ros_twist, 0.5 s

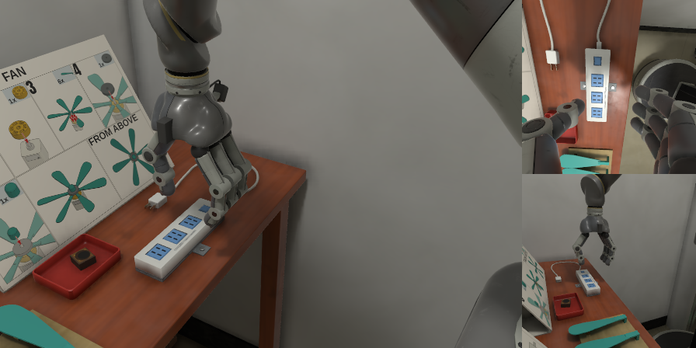R 595 -123 116, 1 0 -100, -99 -15 -1, 78, tips 0 -52 176, 30 50 178, 0 50 178, -30 50 179. Camera 151 319 547, 49 -69 -54, -81 -59 2

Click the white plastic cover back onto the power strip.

twist: {linear: {x: -0.094, y: -0.016, z: 0.071}, angular: {x: 0.00, y: 0.00, z: 0.00}}
gripper: {position: 0.080}
thumb: {thumb_x: 0.000, thumb_y: 0.000, thumb_z: 0.000}
index: {index_x: 0.000, index_y: 0.000, index_z: 0.000}
middle: {middle_x: 0.000, middle_y: 0.000, middle_z: 0.000}
ring: {ring_x: 0.000, ring_y: 0.000, ring_z: 0.000}
